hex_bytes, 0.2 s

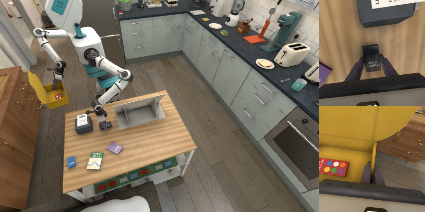R -984 1048 1101, -53 79 -31, -52 -1 86, 9. L -431 1131 737, 0 100 0, -35 0 94, 55. Base. Camera 1913, 2 76 65, 100 -2 0

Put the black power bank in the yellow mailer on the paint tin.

800800800800800800FFE7FB8055BD800800800A50800800800
